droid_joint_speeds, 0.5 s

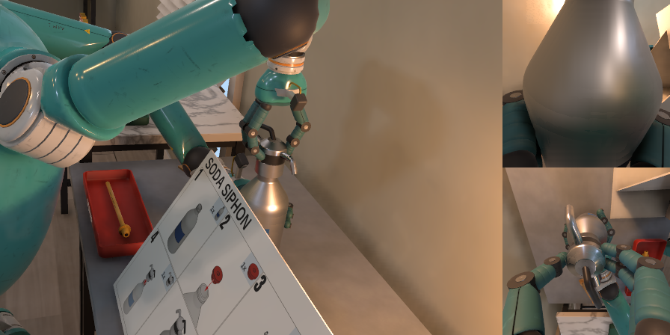R joints -13 132 41 111 -59 76 63, 420 -306 250, 2 -2 -100, -92 38 -3, 42, tips 0 -31 145, 12 27 146, -12 28 145. L joints 106 6 -113 64 -105 -37 -71, 421 -337 109, -7 -100 -4, -100 7 1, 68, tips 0 50 145, 12 -35 145, -12 -36 146. Torso joints 421. Base. Camera -243 -840 646, 67 58 -46, 70 -70 15

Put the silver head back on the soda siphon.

[0.12, 0.04, -0.15, 0.02, 0.04, -0.06, 1.31, 0.63, 0.000, -0.063, 0.021, 0.000, 0.048, 0.013, 0.000, 0.054, 0.016, 0.00, 0.00, 0.00, 0.00, 0.00, 0.00, -0.01, 0.58, 0.000, 0.000, 0.000, 0.000, 0.000, 0.000, 0.000, 0.000, 0.000, -0.001, 0.000, 0.000, 0.000]
